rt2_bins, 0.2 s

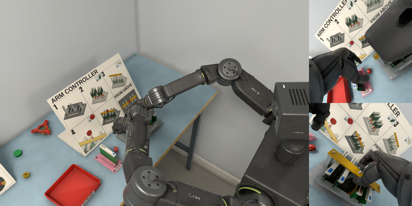R 640 -7 946, 0 0 -100, 100 -1 0, 32, tips 13 17 104, 20 61 105, 5 62 105, -8 34 55, -17 33 50. L 610 127 982, 0 0 -100, -100 1 0, 26, tips 13 -13 105, 13 -66 105, 6 -37 62, -9 -34 55, -18 -33 50. Base. Camera 119 593 1818, 42 -58 -70, -81 -59 1

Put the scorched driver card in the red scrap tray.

0 128 128 128 128 128 128 159 128 130 128 127 126 128 128 126 128 128 128 128 128 128 128 128 128 128 128 128 128 169 128 131 128 128 125 128 128 128 128 128 128 128 128 128 128 128 128 128
